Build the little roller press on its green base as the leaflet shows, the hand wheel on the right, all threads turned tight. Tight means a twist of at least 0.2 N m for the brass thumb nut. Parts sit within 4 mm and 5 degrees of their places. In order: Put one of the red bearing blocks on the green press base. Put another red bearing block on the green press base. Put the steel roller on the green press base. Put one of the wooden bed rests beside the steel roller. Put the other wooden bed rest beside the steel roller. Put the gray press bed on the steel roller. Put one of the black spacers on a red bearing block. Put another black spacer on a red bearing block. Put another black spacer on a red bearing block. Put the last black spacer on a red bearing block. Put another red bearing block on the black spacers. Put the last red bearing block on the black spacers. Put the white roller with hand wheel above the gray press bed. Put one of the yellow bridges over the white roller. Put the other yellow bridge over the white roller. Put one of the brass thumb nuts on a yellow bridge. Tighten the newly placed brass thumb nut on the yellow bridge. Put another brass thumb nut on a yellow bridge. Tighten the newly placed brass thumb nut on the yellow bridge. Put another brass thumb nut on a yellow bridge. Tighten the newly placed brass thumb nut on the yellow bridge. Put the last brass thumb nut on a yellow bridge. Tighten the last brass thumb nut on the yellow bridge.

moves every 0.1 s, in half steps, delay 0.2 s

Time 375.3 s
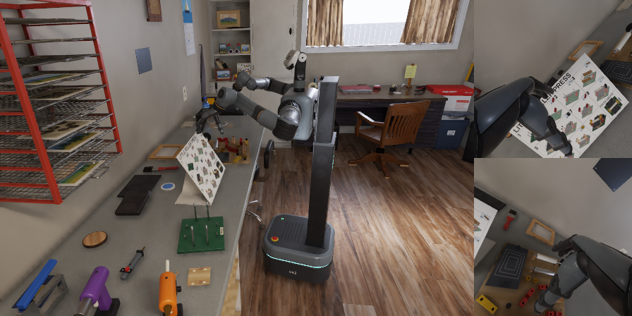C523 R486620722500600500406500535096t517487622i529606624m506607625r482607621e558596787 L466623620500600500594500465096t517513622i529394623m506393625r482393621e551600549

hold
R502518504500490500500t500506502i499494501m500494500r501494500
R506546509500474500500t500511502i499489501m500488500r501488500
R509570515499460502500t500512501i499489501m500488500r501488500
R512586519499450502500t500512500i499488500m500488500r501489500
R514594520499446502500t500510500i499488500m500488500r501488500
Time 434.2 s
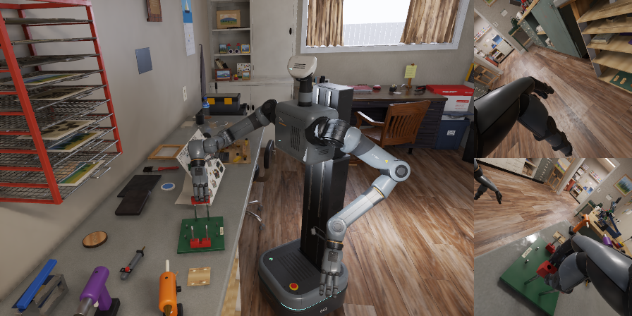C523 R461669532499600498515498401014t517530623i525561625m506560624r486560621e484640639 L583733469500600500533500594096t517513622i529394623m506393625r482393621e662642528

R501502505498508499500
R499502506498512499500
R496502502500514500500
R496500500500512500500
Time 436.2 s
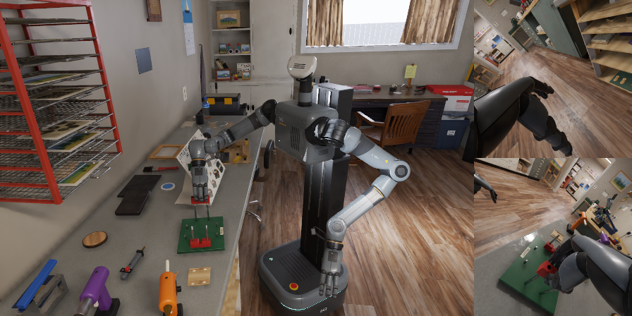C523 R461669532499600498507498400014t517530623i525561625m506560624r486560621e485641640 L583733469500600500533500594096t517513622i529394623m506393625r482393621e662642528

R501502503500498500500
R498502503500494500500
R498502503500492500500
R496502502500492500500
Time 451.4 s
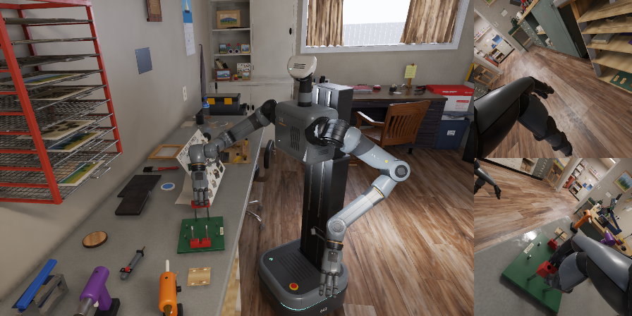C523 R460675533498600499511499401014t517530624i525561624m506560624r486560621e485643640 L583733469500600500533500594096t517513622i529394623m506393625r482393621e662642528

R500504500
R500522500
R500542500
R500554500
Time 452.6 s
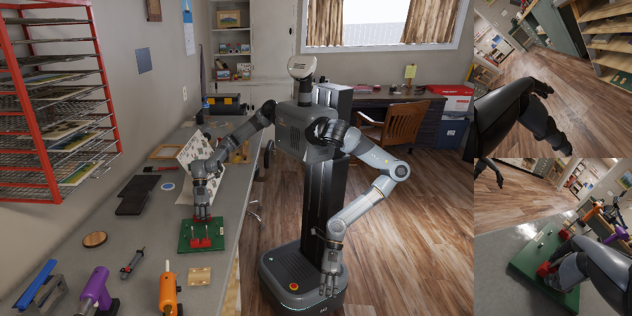C523 R460694533497600499511499401014t517530624i525561624m506560624r486560621e490649640 L583733469500600500533500594096t517513622i529394623m506393625r482393621e662642528

Rt502516495i500491497m500495498r500498499
R500500500500502500500t501500500i500499500m500499500r500499500
Rt500499500i500501500m500501500r500501500
R500502500500498500500t500499500i500502500m500502500r500502500
Rt500499500i500502500m500503500r500503500
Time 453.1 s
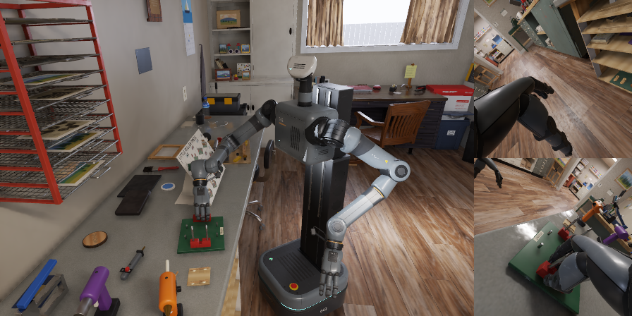C523 R460694533497600499510499401018t517527624i525562625m506561625r486560621e490649640 L583733469500600500533500594096t517513622i529394623m506393625r482393621e662642528

Rt500498500i500503500m500503500r500504500
Rt500493500i501508500m500508500r499510500
R500494500t500489499i501513500m500513500r499513500
R500468500t500489500i501513500m500514500
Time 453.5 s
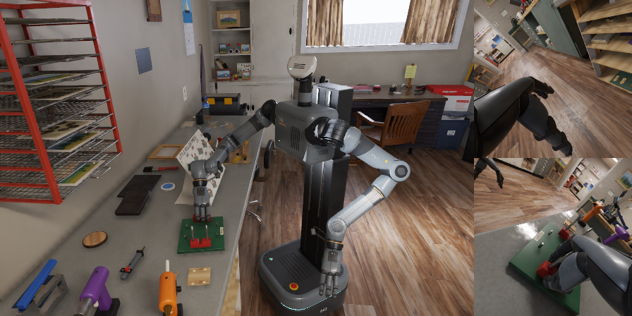C523 R460695533497600499511499401024t517525624i525566625m506565625r486565621e490649639 L583733469500600500533500594096t517513622i529394623m506393625r482393621e662642528

R500436500r499509500
R499408502
R500394507
R498394534
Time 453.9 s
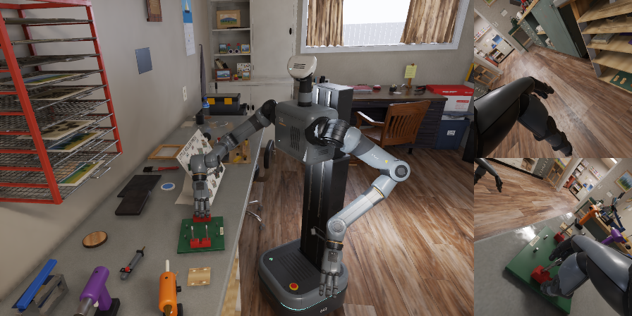C523 R460682533497600499511499401048t517514624i526579625m506579625r485578621e487645640 L583733469500600500533500594096t517513622i529394623m506393625r482393621e662642528

R498406564
R497420590499500497500
R496430606499502497500
R494440613499512497500
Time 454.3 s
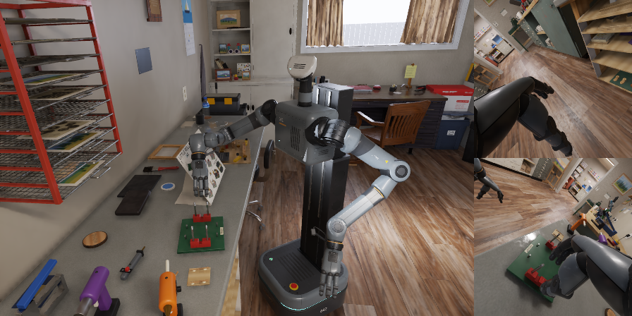C523 R460661546497600498511499401049t517514624i526579625m506579625r485579621e485638650 L583733469500600500533500594096t517513622i529394623m506393625r482393621e662642528

R491444614499522497500
R490448616499526497500
R489450618499528497500
R489452618499528497500
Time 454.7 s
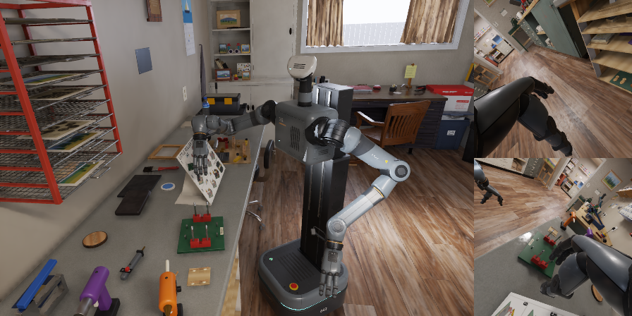C523 R459646574497600497495497400049t517514624i526579625m506579625r485579621e492633672 L583733469500600500533500594096t517513622i529394623m506393625r482393621e662642528

R488456619500528496500
R485458620500530496500e568484569
R485460620499530497500e568502553
R484462622499530497500
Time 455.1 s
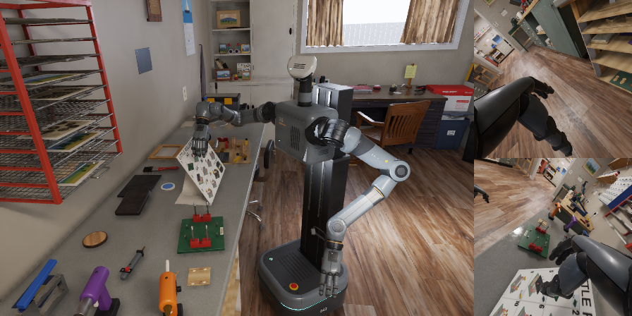C523 R457637596498600496476495403049t517514624i526579625m506579625r485579621e506628690 L583733469500600500533500594096t517513622i529394623m506393625r482393621e662642528

R486466623500530496500
R485468624500530496500
R482472625502528497500
R482476625502528497500
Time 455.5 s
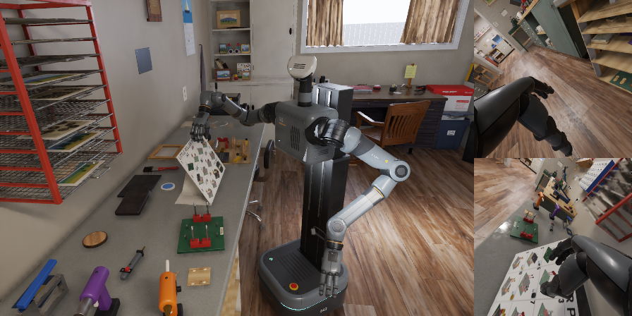C523 R455629623499600494455494411049t517514624i526579625m506579625r485579621e520632697 L583733469500600500533500594096t517513622i529394623m506393625r482393621e662642528

R484480626502530497500
R485484629502530497500
R485488629502530497500
R485496629502530497500
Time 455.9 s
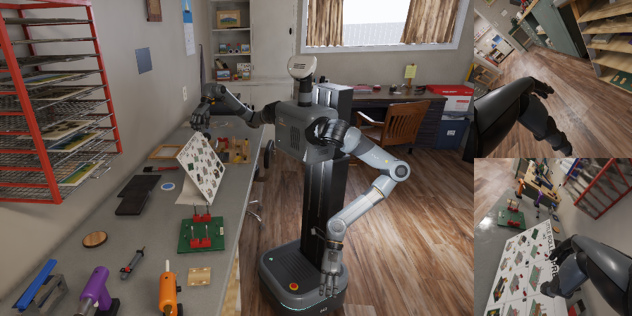C523 R451624653499600495435496424049t517514624i526579625m506579625r485579621e528635699 L583733469500600500533500594096t517513622i529394623m506393625r482393621e662642528

R486502630501530498500
R488508631503530499500
R491514630504530498500
R492522629502530497500
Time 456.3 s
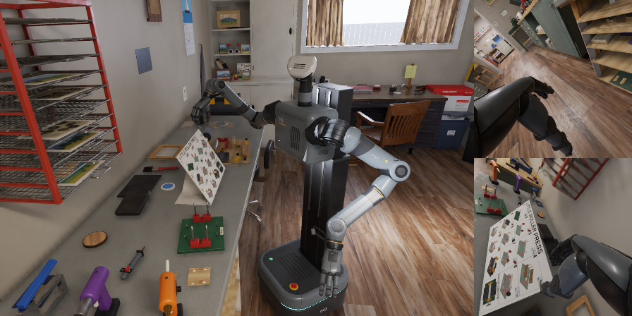C523 R449624678499600495421496438049t517514624i526579625m506579625r485579621e533636701 L583733469500600500533500594096t517513622i529394623m506393625r482393621e662642528

R494532625504530498500
R497540624504530498500
R500548622503530499500
R505558618504530500500
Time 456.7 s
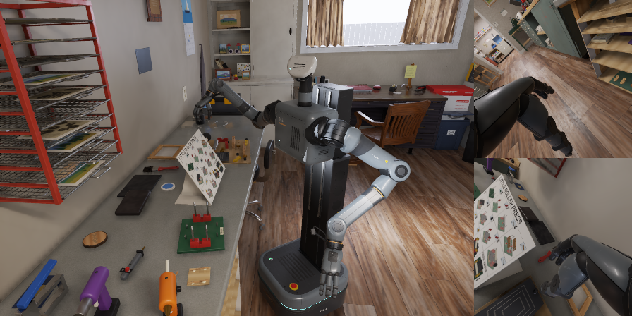C523 R448630705500600496410498457049t517514624i526579625m506579625r485579621e537636702 L583733469500600500533500594096t517513622i529394623m506393625r482393621e662642528

R509566616505530499500
R513572609504530498500e523508500
R515580603503530499500e524512498
R518588598504530500500e525518494
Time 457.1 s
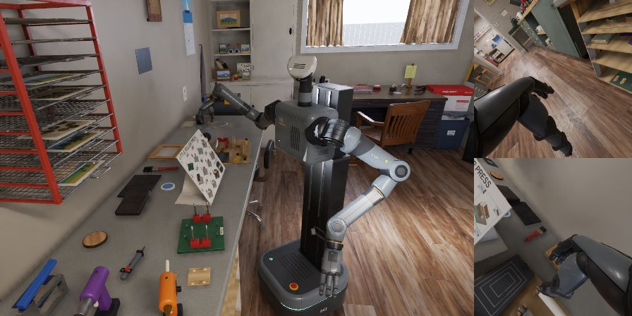C523 R450643729500600498402500478049t517514624i526579625m506579625r485579621e541638701 L583733469500600500533500594096t517513622i529394623m506393625r482393621e662642528

R522594591504528500500
R523600582503520499500
R524604571503512499500
R520600555
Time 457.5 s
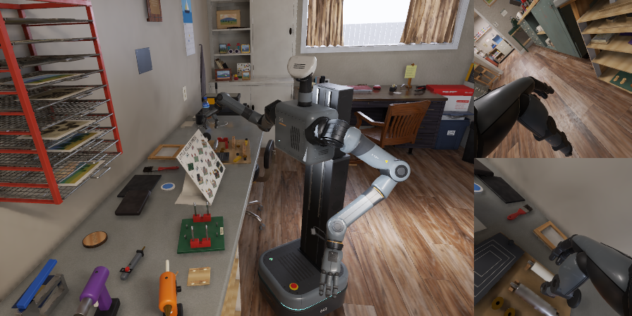C523 R454662748500600499400500497049t517514624i526579625m506579625r485579621e544642700 L583733469500600500533500594096t517513622i529394623m506393625r482393621e662642528

R516592535
R510578518
R505560508
R502534501502502501500
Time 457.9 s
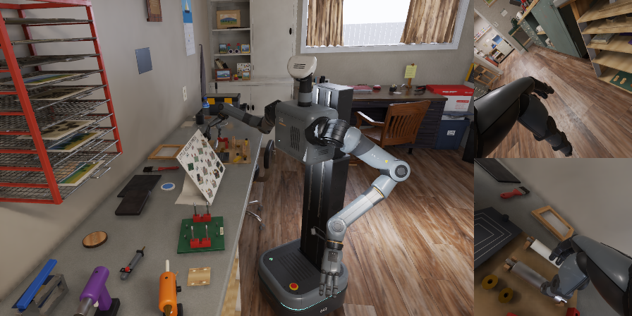C523 R457681757500600499400500499049t517514624i526579625m506579625r485579621e544645698 L583733469500600500533500594096t517513622i529394623m506393625r482393621e662642528

hold
hold
hold
R502522501
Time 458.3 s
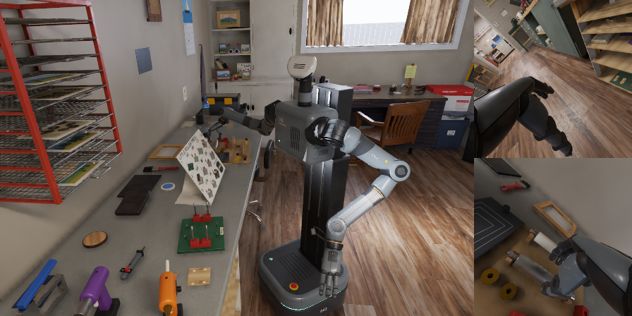C523 R458686757499600500400499500049t517514624i526579625m506579625r485579621e544646697 L583733469500600500533500594096t517513622i529394623m506393625r482393621e662642528

R503542502502500501500
R503544502
R503534499
R501520498
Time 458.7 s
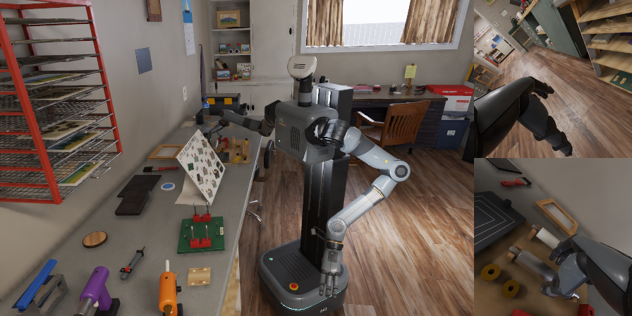C523 R458693757499600500400499500049t517514624i526579625m506579625r485579621e544648696 L583733469500600500533500594096t517513622i529394623m506393625r482393621e662642528

R500506500
hold
hold
Rt500505500i500497500m500497500r500497500
R500498500500502500500t500507500i500495500m500495500r500495500
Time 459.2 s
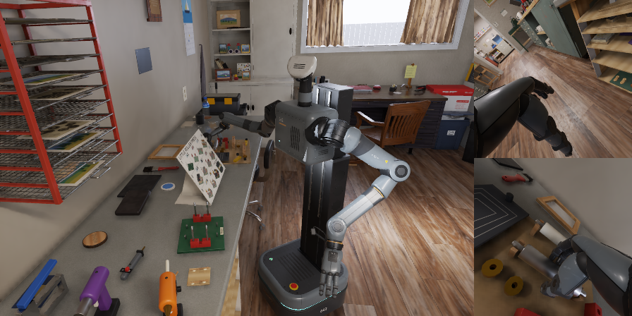C523 R458695757499600501400499500049t517514624i526579625m506579625r485579621e544649695 L583733469500600500533500594096t517513622i529394623m506393625r482393621e662642528

Ri500495500m500495500
R500500500500498500500t500505500i500495500m500495500r500495500
Rt500505500i499495500m500495500r500495500
Rt500505500i500495500m500495500r500495500
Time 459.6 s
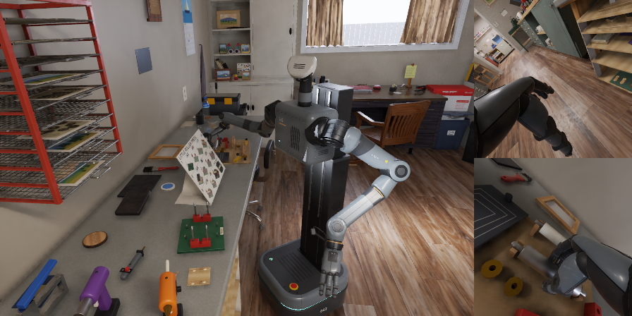C523 R458695757499600501400499500036t517520624i526573625m506574625r485574621e544649695 L583733469500600500533500594096t517513622i529394623m506393625r482393621e662642528

Rt500505500i499495500m500495500r500495500
Rt500501500i499494500m500495500r500495500
Rt500506498i500497499m500498499r501494500
Rt501519494i499491497m500496498r500498499
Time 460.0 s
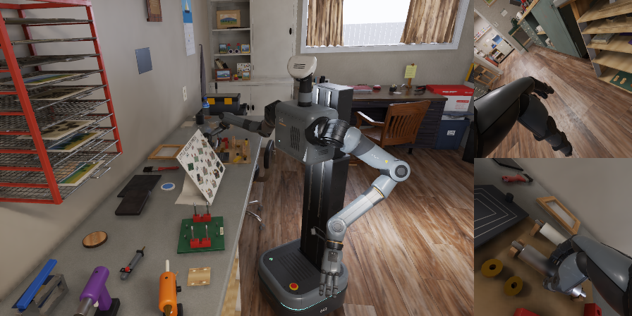C523 R458695757499600501400499500029t517523624i525569625m506569625r486568621e543649695 L583733469500600500533500594096t517513622i529394623m506393625r482393621e662642528

Rt503531489i499485495m500493497r500496499
Rt504534488i499483495m500492497r500495498
Rm500491497r500495499
hold
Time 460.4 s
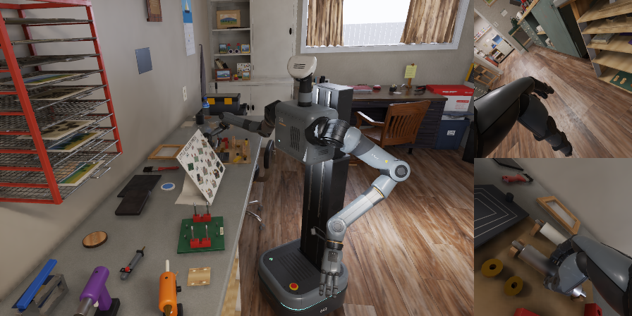C523 R458695757499600501400499500025t517526623i525568624m506568624r486568621e544649695 L583733469500600500533500594096t517513622i529394623m506393625r482393621e662642528

Ri499482494
R500496500
R500488500
R500478500
R500466500
R501456498
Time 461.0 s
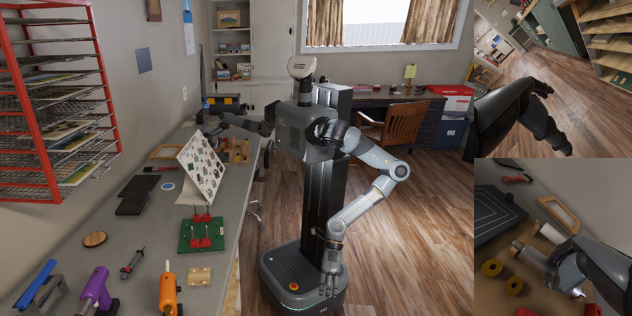C523 R458694757499600500400499500025t517526624i525568625m506568624r486568621e544649696 L583733469500600499533501594096t517513622i529394623m506393625r482393621e662642528

R501444498
R501442498
R498462499
R501484498
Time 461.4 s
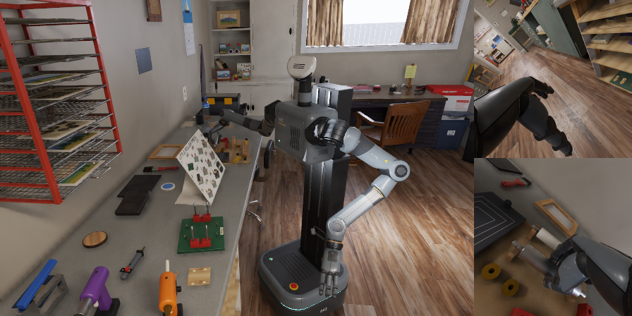C523 R458686758499600501400499500025t517526624i525568625m506568624r486568621e545646697 L583733469500600499533501594096t517513622i529394623m506393625r482393621e662642528

hold
hold
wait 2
R502488497
hold
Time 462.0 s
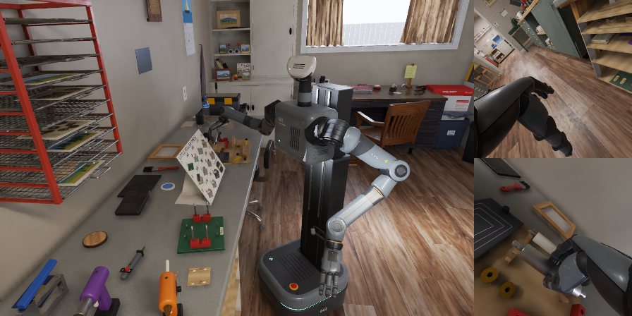C523 R458684758499600500400499500025t517526624i525568625m506568624r486568621e545646697 L583733469500600499533501594096t517513622i529394623m506393625r482393621e662642528

hold
hold
R498460496
R493428493
R473406479
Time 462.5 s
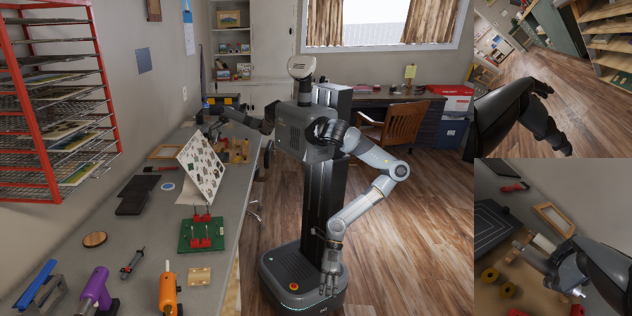C523 R458683757499600500400499500025t517526624i525568625m506568624r486568621e545646698 L583733469500600499533501594096t517513622i529394623m506393625r482393621e662642528

R457404460
R442402441
R442406430497500501500
R447412418t504532488r500494498
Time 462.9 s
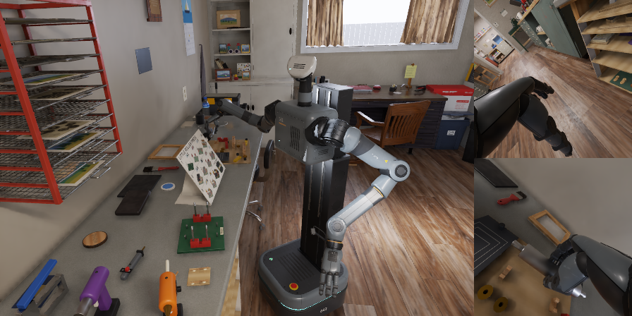C523 R449662750499600501400499500025t517526624i525568625m506568624r486568621e541641700 L583733469500600499533501594096t517513622i529394623m506393625r482393621e662642528

R453418408497498501500
R459422402
R464426398
R470432392496500502500
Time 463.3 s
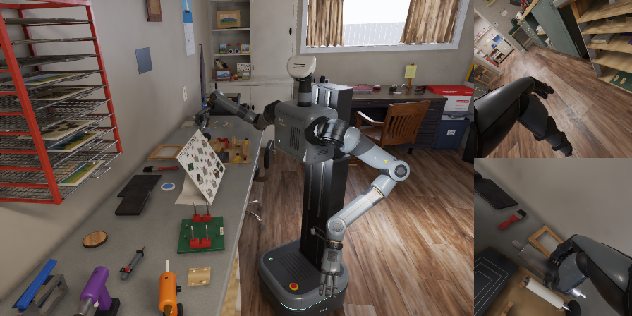C523 R438646730499600499400499499025t518526624i525568625m506568624r486567621e535638700 L583733469500600499533501594096t517513622i529394623m506393625r482393621e662642528

R474438388496498502500
R481442385e479488499
R485444383496498502500e479486499
R490450382
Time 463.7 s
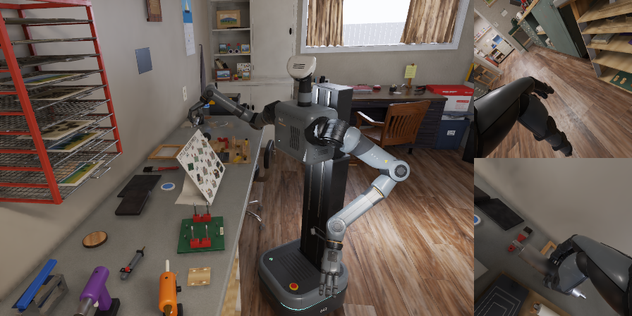C523 R431634706498600498400498498025t518526624i525568625m506568624r486567621e530636700 L583733469500600499533500594096t517513622i529394623m506393625r482393621e662642528

R494454379
R497460379
R500462378497498501500
R503466376
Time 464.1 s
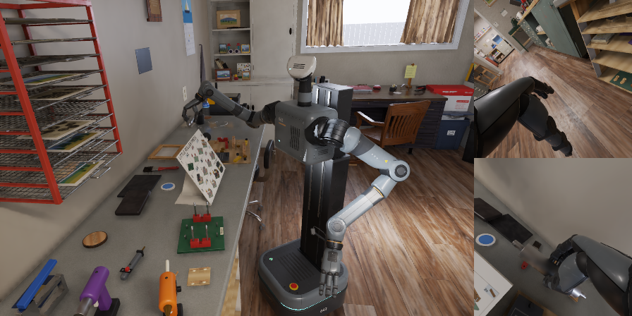C523 R429626683498600497400498498025t518526624i525568625m506568624r486567621e524633699 L583733469500600499533500594096t517513622i529394623m506393625r482393621e662642528

R508470376
R511474375497498501500e467466496
R513478375
R515482376
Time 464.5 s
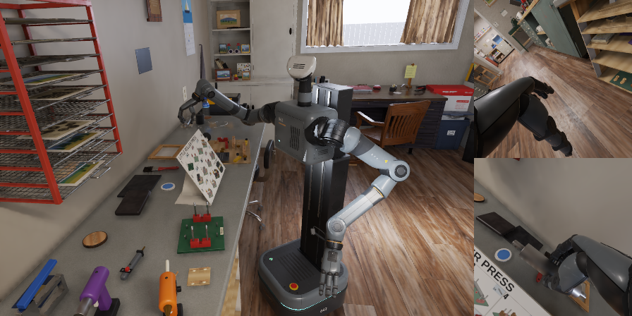C523 R429620653497600496400497497025t518526624i525568625m506568624r486567621e516626697 L583733469500600499533500594096t517513622i529394623m506393625r482393621e662642528

R516486374499498502500
R519490373
R521492374
R522496375497498501500
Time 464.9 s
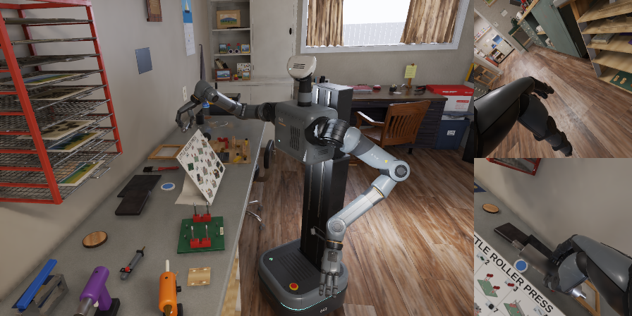C523 R432619628497600496400497496025t518526624i525568625m506568624r486567621e505615694 L583733469500600499533500594096t517513622i529394623m506393625r482393621e662642528

R524500376
R525506375500498500500
R525508375
R527512376500498500500
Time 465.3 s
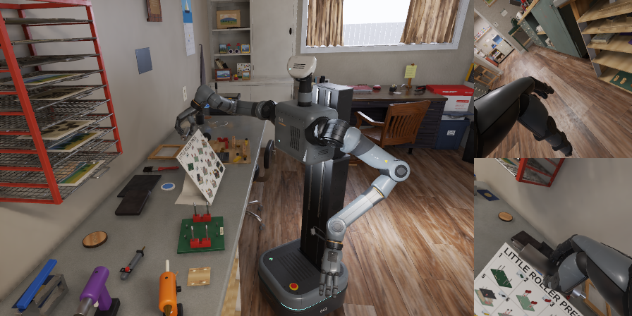C523 R436620601497600496400497496025t518526624i525568625m506568624r486567621e490611680 L583733469500600499533500594096t517513622i529394623m506393625r482393621e662642528

R530516378500496500500
R534522380e461504403
R534526383500498500500e469492406
R532532386e476498401
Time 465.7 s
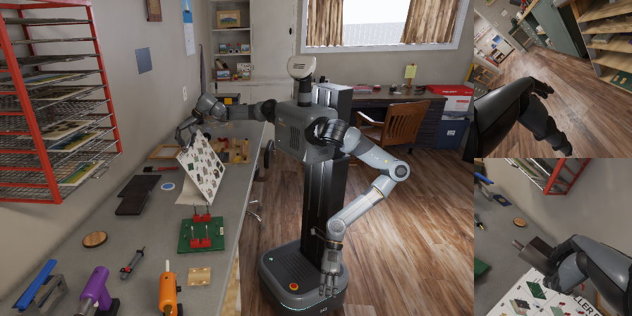C523 R441625574498600497400498494025t518526624i525568625m506568624r486567621e478614657 L583733469500600500533500594096t517513622i529394623m506393625r482393621e662642528

R532538386501498498500e485510397
R531542388e494512398
R532546390500498500500t502532488r500496499e503514403
R532556398500498500500e510516410
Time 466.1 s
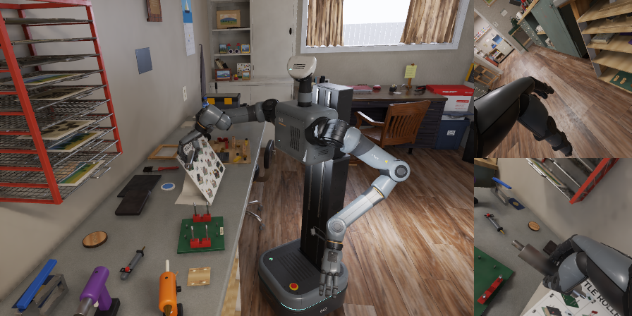C523 R448635548499600499400499493025t518526624i525568625m506568624r486567621e475615635 L583733469500600500533500594096t517513622i529394623m506393625r482393621e662642528

R532562402500498500500e517518414
R529570407500498500500e523520420
R526582415e528526428
R521594435e529534445
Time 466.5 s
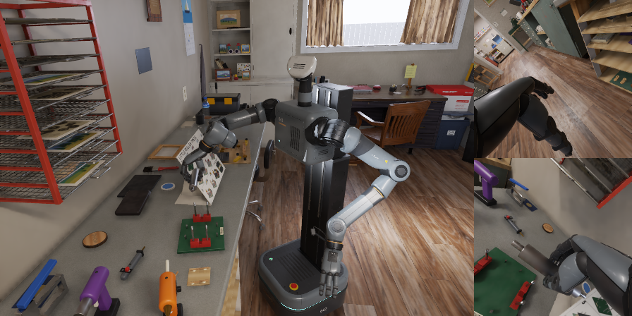C523 R454651523500600501400500492025t517526624i525568625m506568624r486567621e478619615 L583733469500600500533500594096t517513622i529394623m506393625r482393621e662642528

R515602456498498499500e526534462
R508596479e524544484
R503586495
R501572503
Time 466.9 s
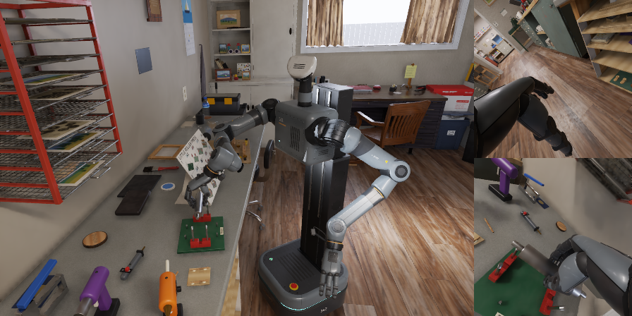C523 R458673512500600501400500491025t517526624i525568625m506568624r486567621e484627605 L583733469500600500533500594096t517513622i529394623m506393625r482393621e662642528

R501552503
R502524504
R501502503
hold
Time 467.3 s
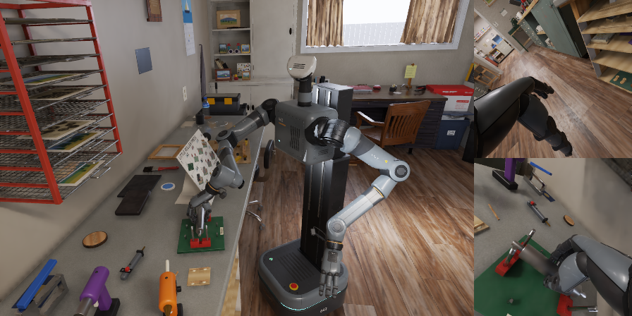C523 R458686512500600500400500491025t517526624i525568625m506568624r486567621e487633605 L583733469500600500533500594096t517513622i529394623m506393625r482393621e662642528

hold
hold
hold
hold
R502494504
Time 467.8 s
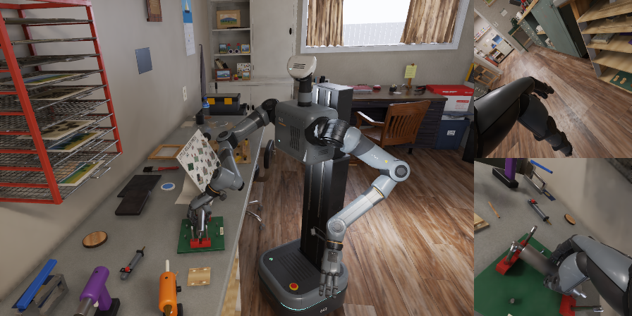C523 R457686512500600500400500491025t517526624i525568625m506568624r486567621e487633605 L583733469500600500533500594096t517513622i529394623m506393625r482393621e662642528

hold
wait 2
R501492503
R500494504
R501498505497498501500
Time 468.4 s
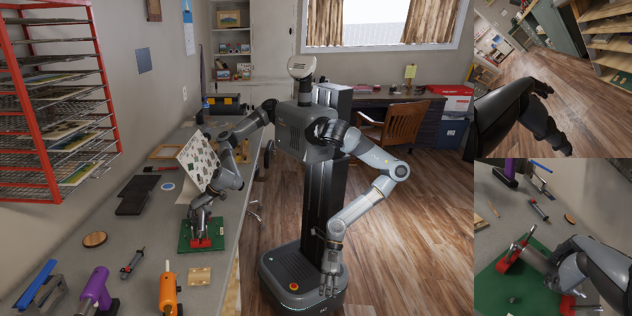C523 R458687512500600500400500491025t517526624i525568625m506568624r486567621e487633606 L583733469500600500533500594096t517513622i529394623m506393625r482393621e662642528

R502500504
R501502503500500500500
R500502500
R502504501
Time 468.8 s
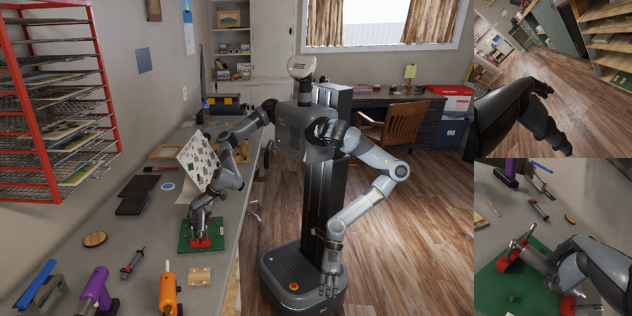C523 R457688513500600499400500490025t517526624i525568625m506568624r486567621e486634607 L583733469500600500533500594096t517513622i529394623m506393625r482393621e662642528

R502504501
R502502501
R502502501
R502502501
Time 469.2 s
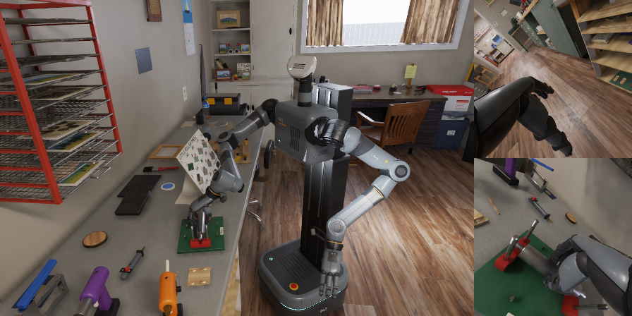C523 R457690513500600500400500491025t517526624i525568625m506568624r486567621e487635607 L583733469500600500533500594096t517513622i529394623m506393625r482393621e662642528

R502504501
R502502501
R502502501
R502502501
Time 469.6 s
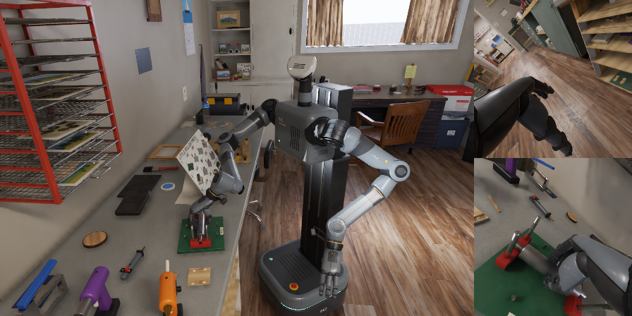C523 R457693513500600500400500491025t517526624i525568625m506568624r486567621e488636607 L583733469500600500533500594096t517513622i529394623m506393625r482393621e662642528

R502504501
R502502501
hold
hold
